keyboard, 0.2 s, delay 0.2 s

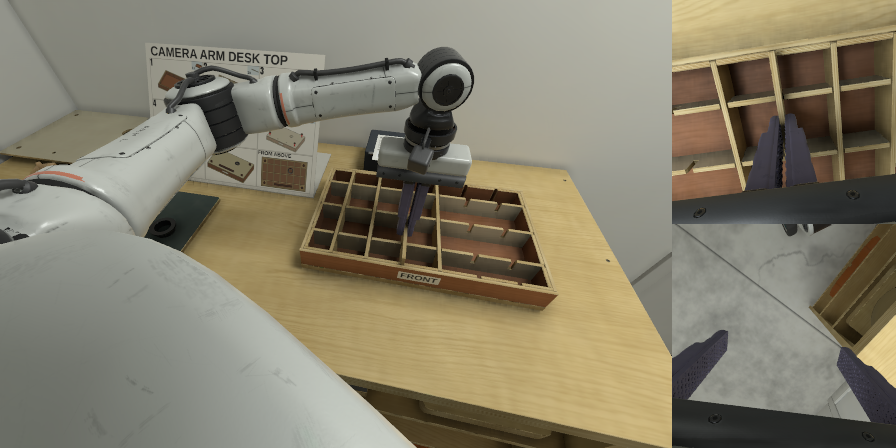R 451 298 -125, 0 100 0, -28 0 96, 128. L 129 396 374, -1 100 -2, -98 0 21, 5. Base. Head 41 46. Camera 459, 0 72 69, 100 0 0

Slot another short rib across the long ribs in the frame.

L> f5 x5
